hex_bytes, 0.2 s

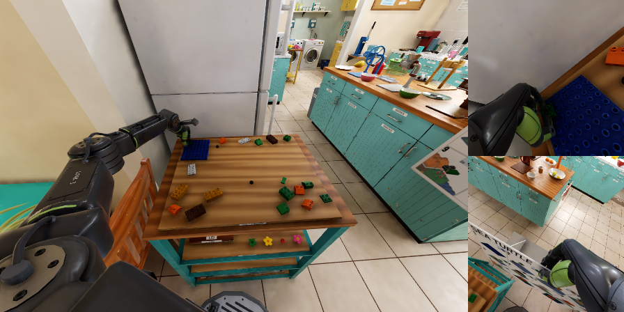R 640 72 136, -35 91 23, 93 32 18, 0, tips 16 40 124, 22 53 125, 4 53 125, -12 52 121, -27 50 109. L -248 501 676, 2 100 -3, 0 -3 -100, 9, tips 18 -30 106, 18 -62 106, 6 -45 63, -10 -43 56, -22 -42 51. Base. Head 24 41. Camera 1361, 0 66 75, 100 0 0

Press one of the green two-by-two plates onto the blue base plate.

811806808800800800FEC80080080080080080080080080080080080080080080080C7EF771800800800ED880F82680A7F77D680880080D80E80F802811800800800800800800800800
